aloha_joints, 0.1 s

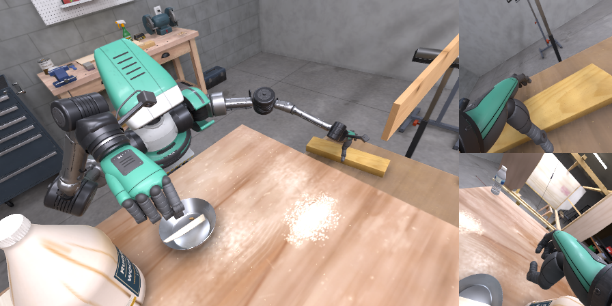R joints 130 26 -52 63 -121 97 -157, 661 -184 534, 21 1 -98, 97 8 21, 10, tips 18 29 107, 17 65 108, 6 44 74, -10 40 66, -21 39 59. L joints 107 56 -110 46 60 -73 105, 606 663 54, 10 11 -99, 19 -98 -9, 96, tips 15 28 112, 21 -122 113, 4 -124 113, -12 -125 109, -29 -118 91. Torso joints 115. Camera 943 -227 872, -62 42 -66, 65 74 -15
[1.861, 0.971, -1.926, 0.806, 1.053, -1.266, 1.827, 1.00, 0.015, 0.028, 0.112, 0.021, -0.122, 0.113, 0.004, -0.124, 0.113, -0.012, -0.125, 0.109, -0.029, -0.118, 0.091, 2.262, 0.454, -0.909, 1.091, -2.104, 1.699, -2.744, 0.11, 0.018, 0.029, 0.107, 0.017, 0.065, 0.108, 0.006, 0.044, 0.074, -0.010, 0.040, 0.066, -0.021, 0.039, 0.059, 0.115]

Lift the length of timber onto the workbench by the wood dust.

[1.801, 0.943, -1.917, 0.762, 1.055, -1.222, 1.848, 1.00, 0.015, 0.021, 0.117, 0.021, -0.117, 0.115, 0.004, -0.121, 0.115, -0.012, -0.126, 0.109, -0.029, -0.121, 0.089, 2.261, 0.455, -0.909, 1.092, -2.104, 1.699, -2.744, 0.11, 0.018, 0.029, 0.107, 0.017, 0.064, 0.108, 0.006, 0.044, 0.074, -0.010, 0.040, 0.066, -0.021, 0.039, 0.059, 0.115]
